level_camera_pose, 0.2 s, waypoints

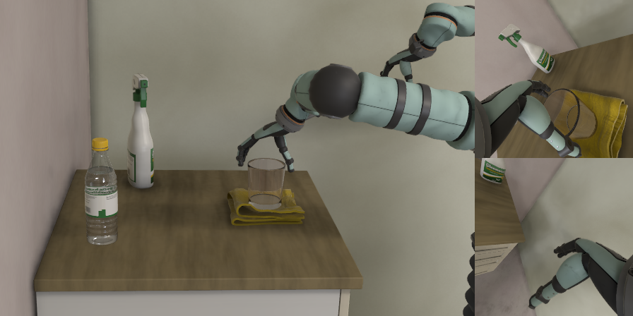R 395 382 1764, 0 100 0, -59 0 81, 81, tips 13 -10 103, 18 89 104, 3 90 105. L 81 518 1574, 0 100 0, 92 0 -40, 81, tips 13 18 99, 18 -99 98, 3 -96 102. Camera 627, 1 30 95, 100 -3 0
R599595691500600500441500581081t500500500i500500500m500500500 L520629643500600500592500460081t500500500i500500500m500500500

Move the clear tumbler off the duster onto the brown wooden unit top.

L520621643500600500592500460081i500503503m500501500
